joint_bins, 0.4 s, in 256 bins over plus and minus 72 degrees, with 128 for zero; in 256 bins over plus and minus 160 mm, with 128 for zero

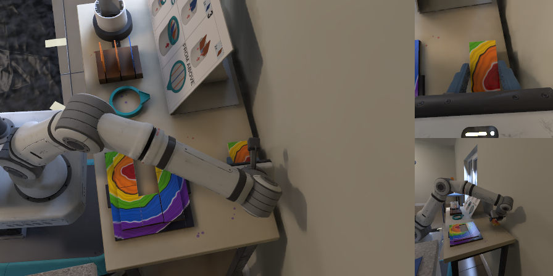R joints 23 31 78 37 92 58, 608 -86 58, -2 66 -75, 100 6 2, 48. Torso joints 211. Camera 446 -528 1138, 7 42 -90, 100 -8 4

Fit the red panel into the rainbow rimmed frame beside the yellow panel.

135 104 166 151 93 137 88 128
